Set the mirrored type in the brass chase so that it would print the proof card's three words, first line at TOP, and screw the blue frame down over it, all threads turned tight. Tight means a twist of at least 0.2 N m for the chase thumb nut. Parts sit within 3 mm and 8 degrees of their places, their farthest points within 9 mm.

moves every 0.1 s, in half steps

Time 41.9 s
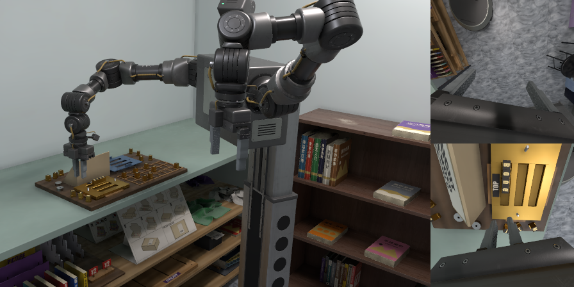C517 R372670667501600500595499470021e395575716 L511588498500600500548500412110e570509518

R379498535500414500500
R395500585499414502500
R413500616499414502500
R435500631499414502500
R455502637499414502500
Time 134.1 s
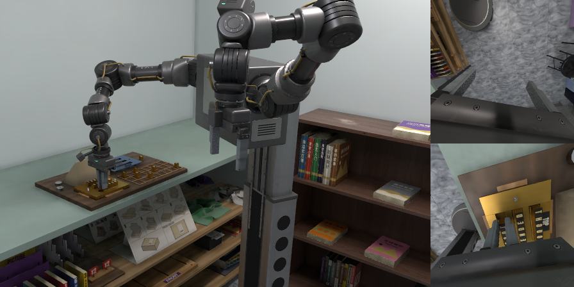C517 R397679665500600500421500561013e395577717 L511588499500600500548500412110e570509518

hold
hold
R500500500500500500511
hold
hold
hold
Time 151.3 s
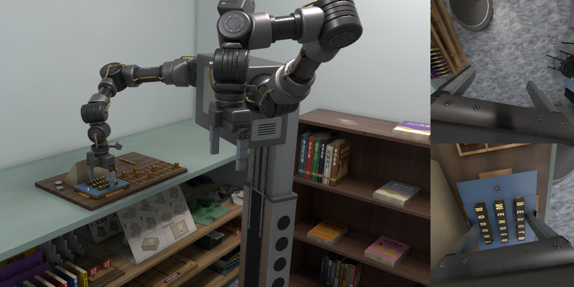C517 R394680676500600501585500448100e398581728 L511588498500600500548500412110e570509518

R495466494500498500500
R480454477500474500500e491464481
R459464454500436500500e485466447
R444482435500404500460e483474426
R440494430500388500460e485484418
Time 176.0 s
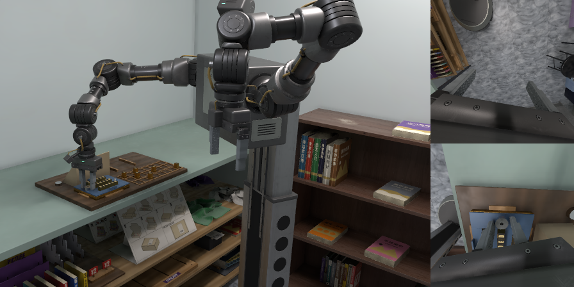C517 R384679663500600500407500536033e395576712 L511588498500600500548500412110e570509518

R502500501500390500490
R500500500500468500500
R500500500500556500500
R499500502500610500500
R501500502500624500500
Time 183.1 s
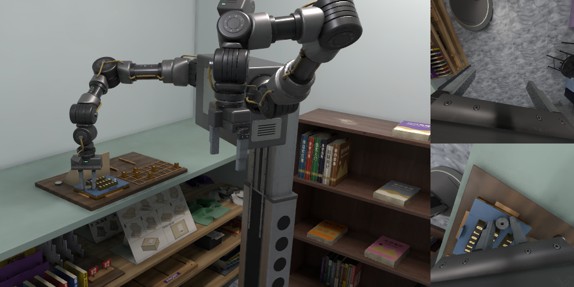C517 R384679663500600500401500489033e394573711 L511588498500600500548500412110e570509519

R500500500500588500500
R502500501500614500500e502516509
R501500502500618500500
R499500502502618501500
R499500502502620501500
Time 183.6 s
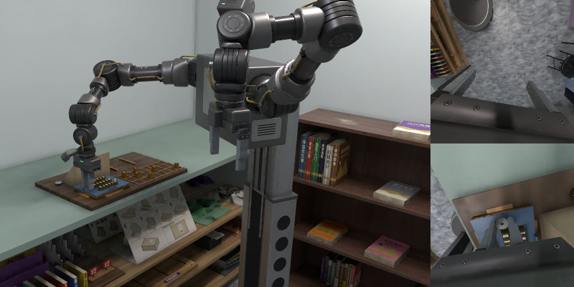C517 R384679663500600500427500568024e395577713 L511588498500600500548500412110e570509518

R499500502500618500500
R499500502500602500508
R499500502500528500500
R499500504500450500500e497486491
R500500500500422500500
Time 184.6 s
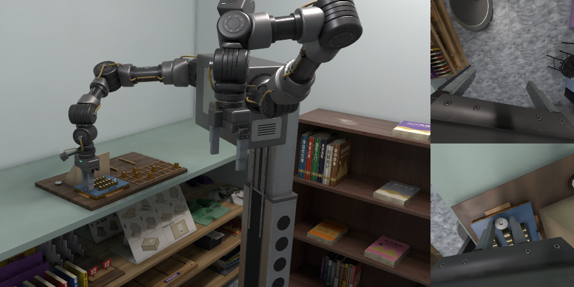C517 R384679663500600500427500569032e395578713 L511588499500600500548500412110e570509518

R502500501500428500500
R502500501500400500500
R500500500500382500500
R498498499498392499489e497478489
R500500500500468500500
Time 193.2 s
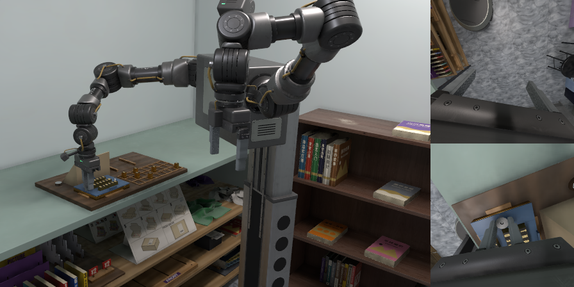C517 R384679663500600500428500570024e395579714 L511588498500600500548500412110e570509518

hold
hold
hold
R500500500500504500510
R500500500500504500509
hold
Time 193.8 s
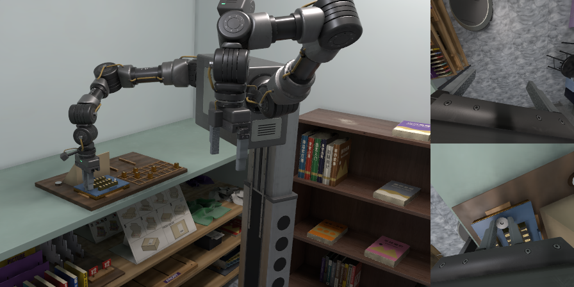C517 R384679663500600500431500573031e395579714 L511588498500600500548500412110e570509518

hold
hold
hold
R500488500
R498466501
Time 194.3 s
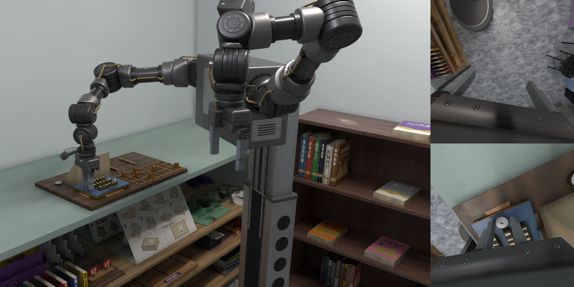C517 R384678663500600500432500573033e395579714 L511588498500600500548500412110e570509518

R473456506500498500503
R432464517
R402480535500496500500e497478497
R390492553500494500500
R390500567500492500500
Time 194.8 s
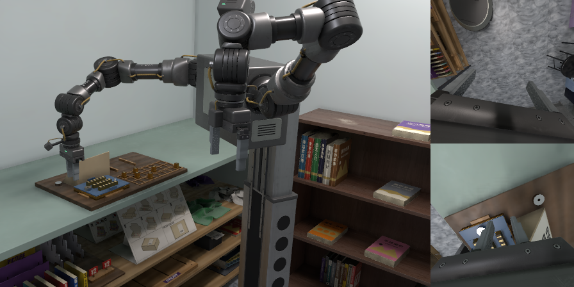C517 R365672670501600500430500571036e395573715 L511588498500600500548500412110e570509519

R396506575499494502500
R410514569499494502500
R433526555
R459532533
R481528515
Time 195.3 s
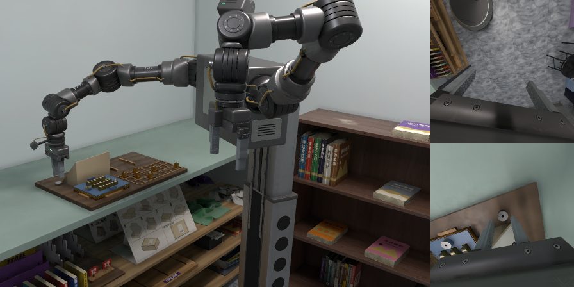C517 R348677683500600500427500569036e395577711 L511588499500600500548500412110e570509519

R493516504
hold
hold
hold
hold
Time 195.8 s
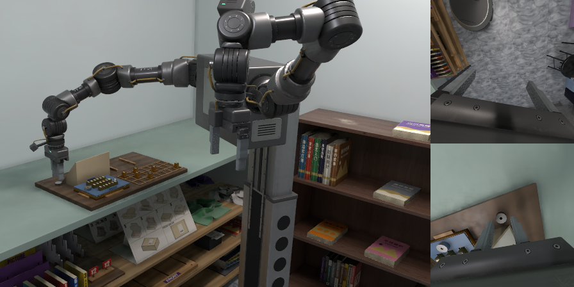C517 R348678684500600500427500569036e395579710 L511588499500600500548500412110e570509519

R503514497500498500500
R503528497
R505534497
R502528499
R500518500
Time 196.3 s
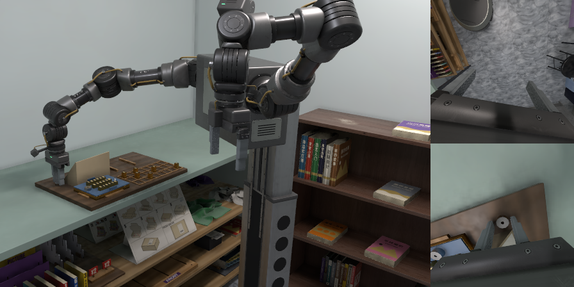C517 R348684683500600500427500568036e395583709 L511588498500600500548500412110e570509519

R500510500500500500464
hold
R500500500
hold
hold
hold
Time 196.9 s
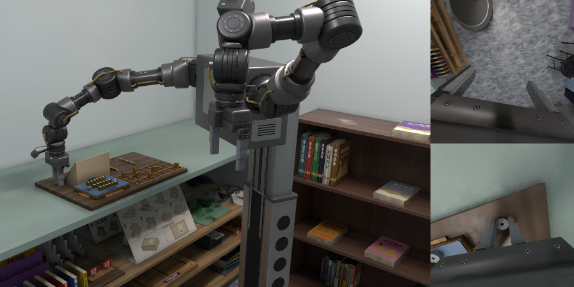C517 R348685683500600500427500568025e395584708 L511588498500600500548500412110e570509519

R500494500
R500474500
R506450495500498500500
R528434475500488500500
R556436446500476500500
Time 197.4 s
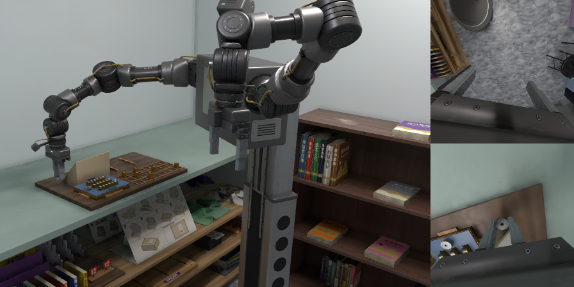C517 R351675680500600500424500565025e395578712 L511588499500600500548500412110e570509519

R582458422500462500500
R598480417501454498500
R613496436501450498500e499480502 Le498500499
R623500472501450498500e502480521
R622502524498452499500
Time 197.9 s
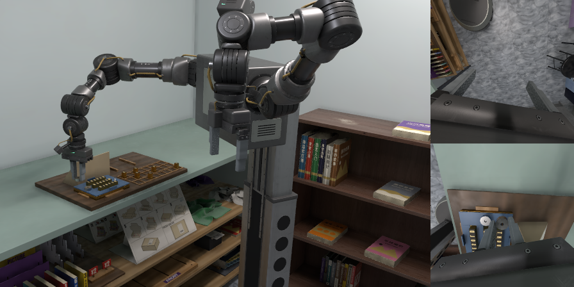C517 R377672666499600501405499531025e395570714 L511589498500600500548500412110e570509519

R614500566498452499500
R608500593499450498500
R600502597501452498500
R585510584501462498500
R566516564501476498500
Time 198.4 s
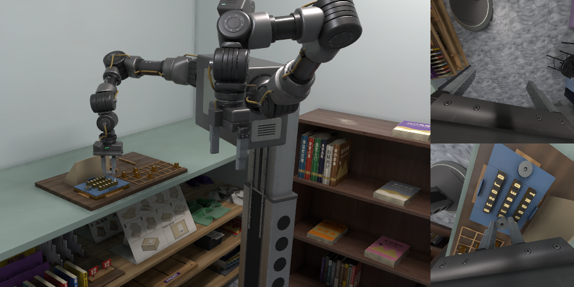C517 R401673686500600499400499494025e400570736 L511588499500600500548500412110e570509519

R539520537
R516518515
R503512503
R500506500
hold
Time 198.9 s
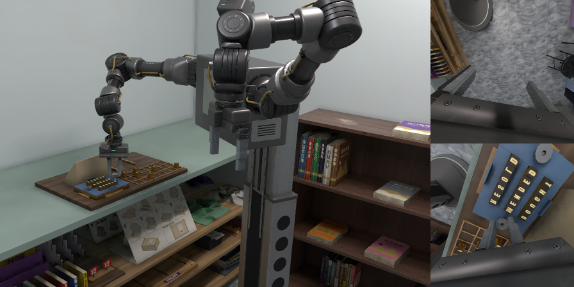C517 R404676690500600500400500492025e402572740 L511588498500600500548500412110e570509519

hold
hold
R498502499
R498506499
R500510500
R499512502e498500493
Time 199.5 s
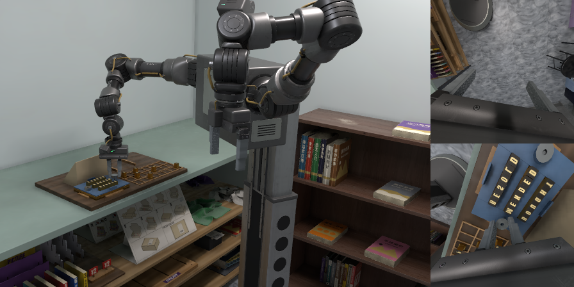C517 R404677689500600500400500492025e401573740 L511588498500600500548500412110e570509519

R499512502e498500493
R500512500
R501510498
R501506498
R500500500
hold
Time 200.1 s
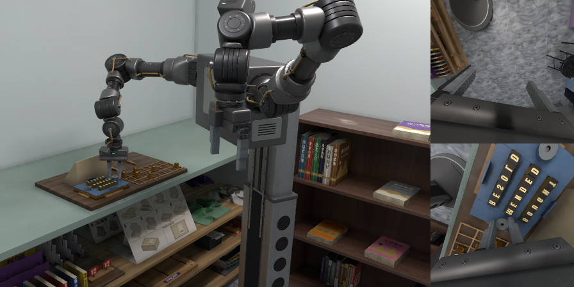C517 R404679690500600500400500492025e401573739 L511588499500600500548500412110e570509518

hold
hold
hold
hold
R501500498500542500507
R501500498500586500500
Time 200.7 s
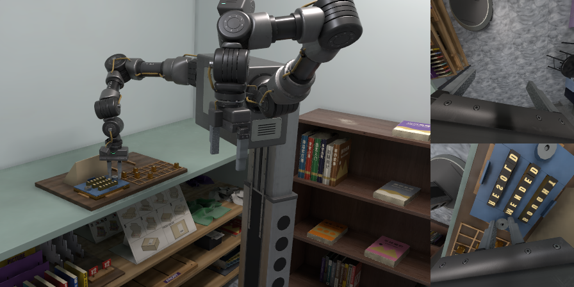C517 R404679690500600500400500500025e401574739 L511588499500600500548500412110e570509518

R501500498500612500500
R499500498500616500500e501504504
R498500499500616500500
R498500499500618500500
R498500499500618500500
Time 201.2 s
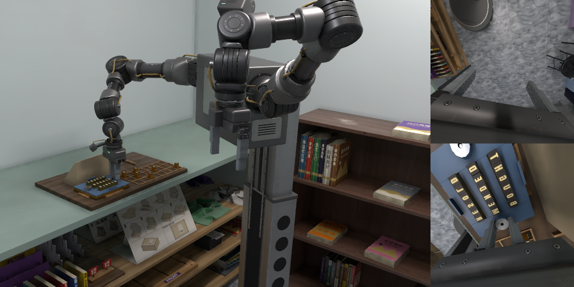C517 R404679690500600500442500581026e402576741 L511588498500600500548500412110e570509518

R498500499500602500510e501504502
R498500499499526502507
R498500499499444502500
R500500500500392500500
R500500500500376500500e497490491
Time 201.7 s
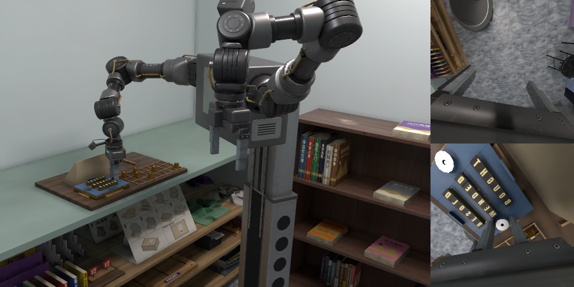C517 R404679689500600500446500584033e402576741 L511588498500600500548500412110e570509518

R500502500500376500500
R500502500500376500500
R500500500500376500500
R500500500500390500490e497492495
R502500501500468500500
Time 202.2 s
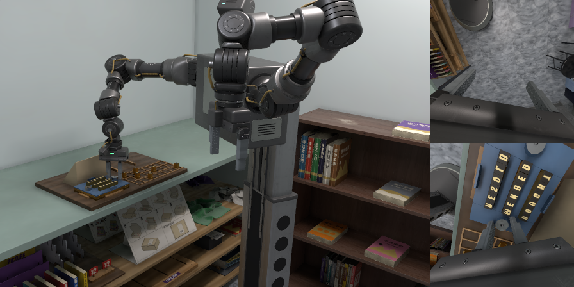C517 R404679689500600500400500498033e401574739 L511588498500600500548500412110e570509518

R500500500500554500500
R500500500500610500500e502508501
R500500500500624500500
R500500500500626500500
R500500500500624500500e502506501
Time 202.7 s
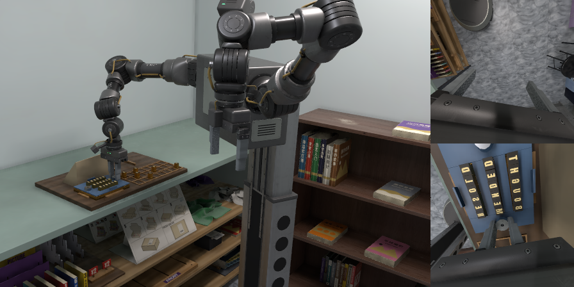C517 R404679689500600500424500565024e402576740 L511588499500600500548500412110e570509518

R500500500500624500500
R500500500500608500508
R500500500500532500500
R500500500500446500500
R500500500500390500500e497492491
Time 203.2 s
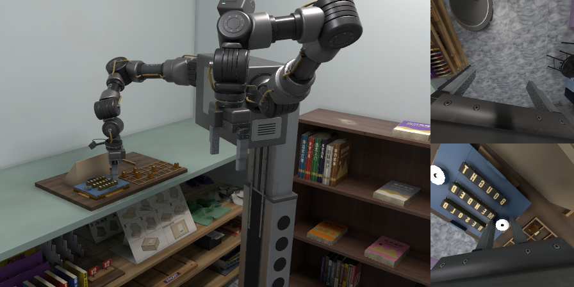C517 R404679689500600500463500593032e402577741 L511588498500600500548500412110e570509518

R500500500500378500500
R500500500500376500500
R502500501500376500500e497488497
R500498500500376500500
R500498500500392500491
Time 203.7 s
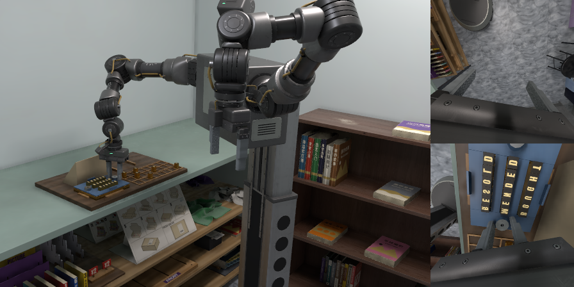C517 R404679689500600500401500516032e401574739 L511588498500600500548500412110e570509518

R500500500500468500500
R500500500500554500500
R500500500500608500500e502508501
R500500500500624500500
R500500500500626500500
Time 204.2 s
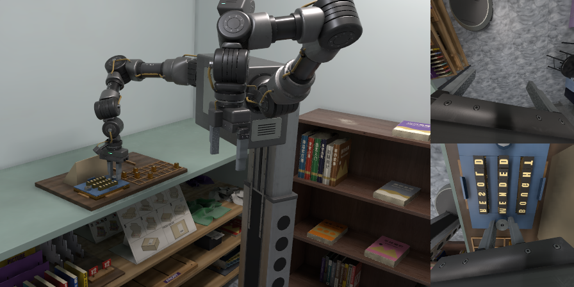C517 R404679689500600500412500548026e401575740 L511588499500600500548500412110e570509518

R500500500500624500500e502504507
R500500500500624500500
R500500500500614500507
R500500500500562500500
R500500500500504500500
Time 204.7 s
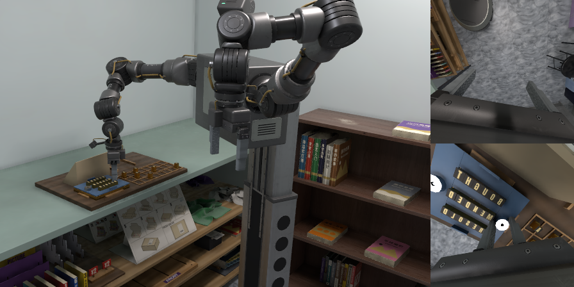C517 R404679689500600500484500599033e402577741 L511588499500600500548500412110e570509518

R500500500500468500500
R500500500500460500500
R500500500500458500500
R500500500500454500500e497490497
R500500500500428500500
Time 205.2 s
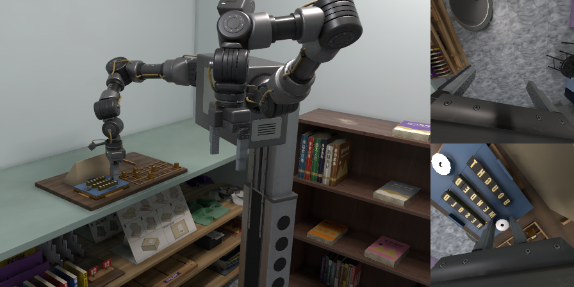C517 R404679689500600500454500589033e402576740 L511588499500600500548500412110e570509518

R500500500500400500500
R502500501500382500500
R500500500500376500500e497490497
R500498500500374500500
R500498500500390500490
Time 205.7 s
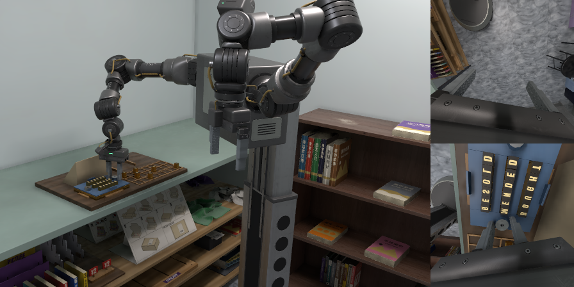C517 R404679689500600500401500516033e401574739 L511588499500600500548500412110e570509518

R502500501500468500500
R500500500500554500500e501502504
R500500500500610500500
R500500500500624500500e501502504
R500500500499624502500
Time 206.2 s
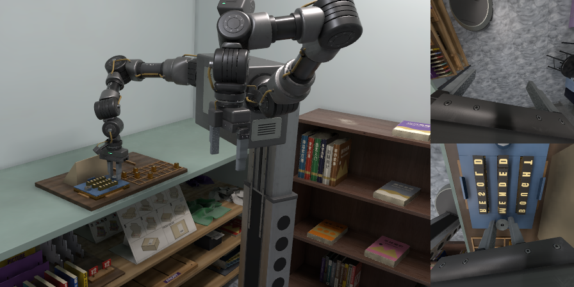C517 R404679689500600500413500549026e401575740 L511588499500600500548500412110e570509518

R500500500499624502500
R500500500500624500500
R500500500500608500510
R500500500500532500507e499496498
R500500500500446500500
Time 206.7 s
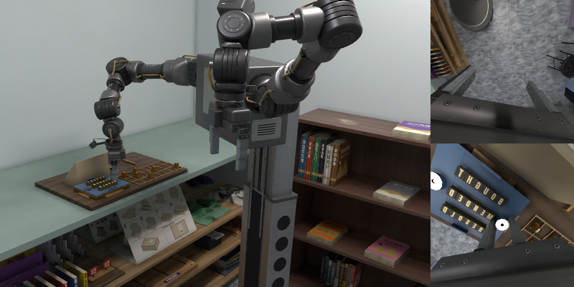C517 R404679690500600500477500597035e402577741 L511588499500600500548500412110e570509518

R500500500500390500500
R500500500500376500500
R500500500500376500500
R500500500500376500500e496488493
R500500500500376500500
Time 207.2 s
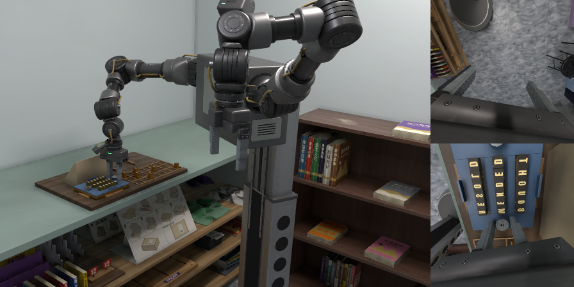C517 R404679690500600500407500536033e401575740 L511588499500600500548500412110e570509518

R500498500500390500490
R500500500500468500500
R500500500500554500500
R500500500500610500500e501506502
R500500500500624500500
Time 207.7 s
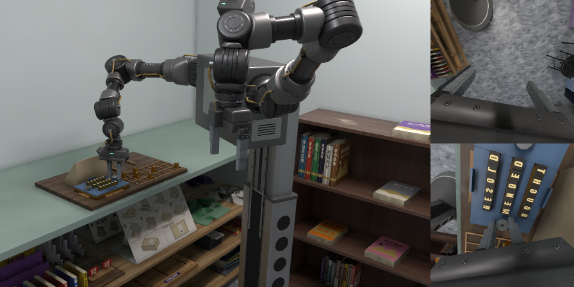C517 R404679689500600500404500529025e401575739 L511588499500600500548500412110e570509518

R500500500500624500500
R500500500500624500500e503508505
R500500500500624500500
R500500500500610500508
R500500500500534500500
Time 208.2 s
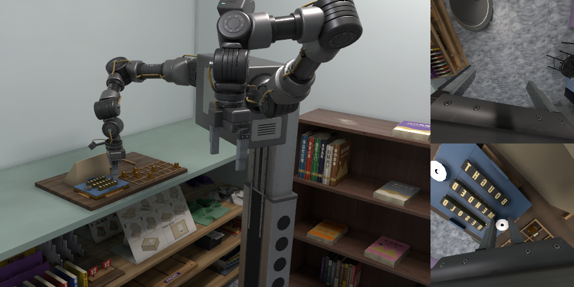C517 R404679689500600500475500597024e402577741 L511588499500600500548500412110e570509518

R500500500500450500500e497492495
R500498500500396500500
R500498500500382500500
R502500501500380500500
R500500500500382500500e497490497
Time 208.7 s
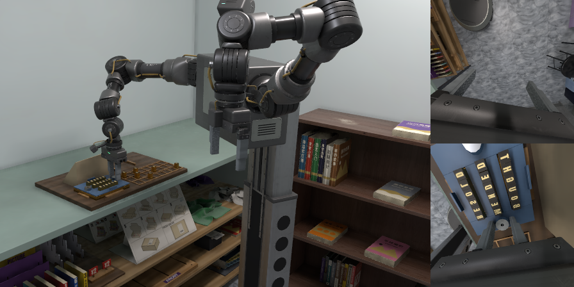C517 R404679689500600500419500558032e401575740 L511588498500600500548500412110e570509518

R500500500500382500500
R500500500500390500500
R502500501500426500500
R500500500
hold
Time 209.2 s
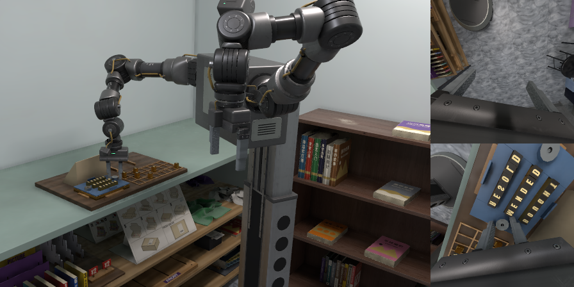C517 R404679689500600500401500490032e401574739 L511588498500600500548500412110e570509518

R500500500500500500500
hold
R500500500500524500491
R500500500500566500500e499498502
R500500500500600500500
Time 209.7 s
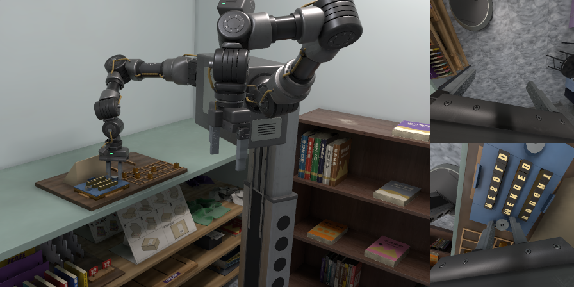C517 R404679689500600500401500516027e401574739 L511588498500600500548500412110e570509518

R500500500500616500500
R500500500500618500500
R500500500500618500500e501504502
R500500500500618500500
R500500500500618500500
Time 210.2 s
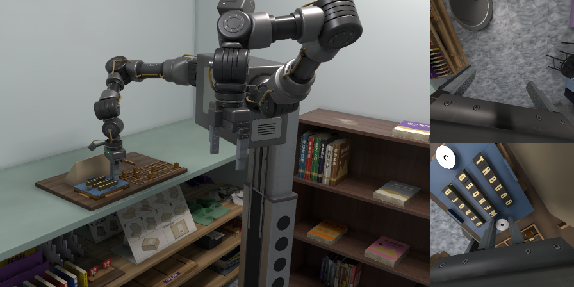C517 R404679690500600500459500591026e402576740 L511588499500600500548500412110e570509518

R500498500500570500507
R500498500500484500500
R500500500500412500500
R500500500500380500500e497490497
R500500500500376500500
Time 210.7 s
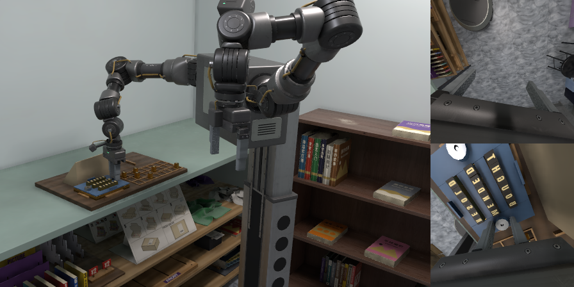C517 R404679689500600500429500571033e402576740 L511588499500600500548500412110e570509518

R502500501500376500500
R501500502500376500500e497490495
R501500502500376500500
R500498500500426500490
R500500500500514500500
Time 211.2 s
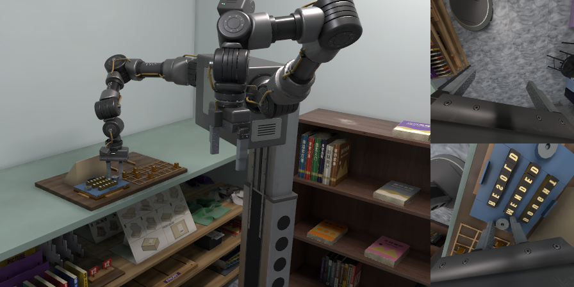C517 R404679690500600500400500495032e401574739 L511588499500600500548500412110e570509518

R500500500500586500500e501502504
R502500501500618500500
R500500500500624500500
R500500500500626500500
R500500500500624500500e503508505
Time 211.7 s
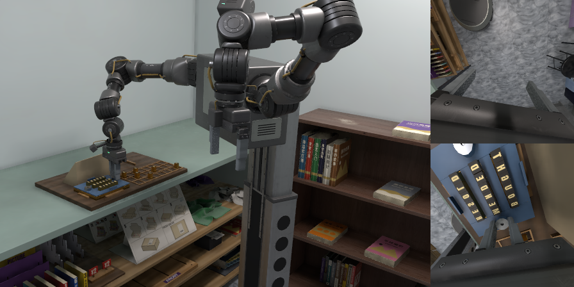C517 R404679690500600500431500573024e402576740 L511588499500600500548500412110e570509518

R500500500499626502500
R499500502499574502508
R499500502500486500500e499494498
R499500502500412500500
R500500500500382500500
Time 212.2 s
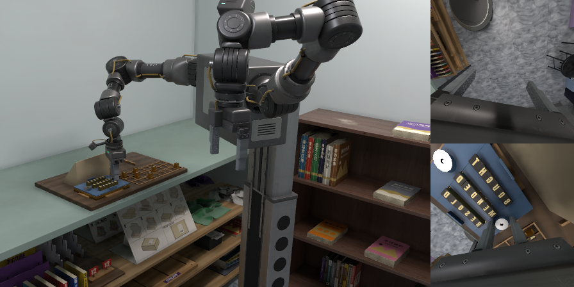C517 R404679690500600500455500589032e402576741 L511588499500600500548500412110e570509518

R500500500500376500500
R500500500500374500500e497490491
R500500500500374500500
R500500500500376500500
R500498500500426500491
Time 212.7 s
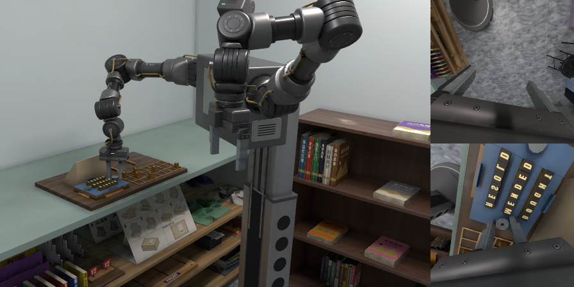C517 R404679690500600500400500505032e401574739 L511588498500600500548500412110e570509518

R500500500500514500500
R500500500500588500500
R500500500500620500500e501502504
R500500500500626500500
R500500500500624500500
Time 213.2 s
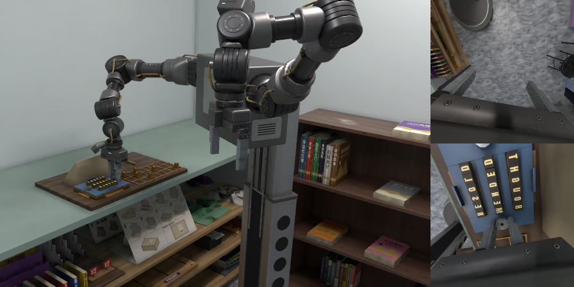C517 R404679690500600500424500565025e401575740 L511588498500600500548500412110e570509518

R500500500500624500500
R500500500500624500500
R499500502500576500507
R499500502500488500500e499494498
R499500502500430500500
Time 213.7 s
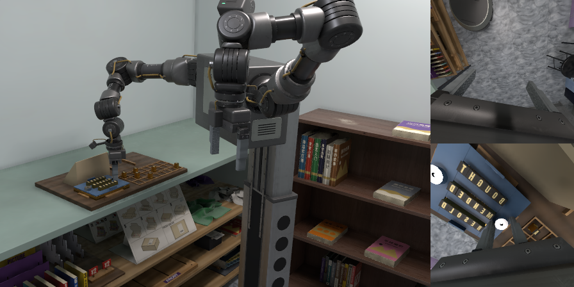C517 R404679690500600500472500596033e402577741 L511588498500600500548500412110e570509518

R498498499500426500500
R500500500500446500500
R500500500500456500500
R502500501500458500500
R500500500500458500500
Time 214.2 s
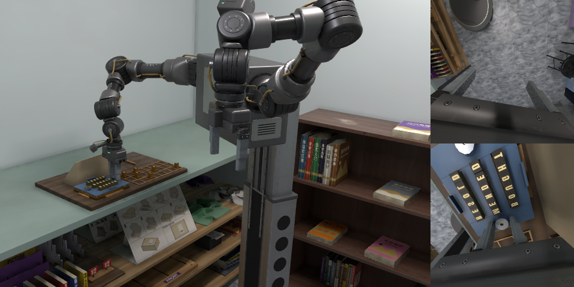C517 R404679690500600500427500569032e402576740 L511588499500600500548500412110e570509518

R500500500500442500500
R500500500500414500500e497490497
R500500500500390500500
R500500500500380500500
R500500500500426500491
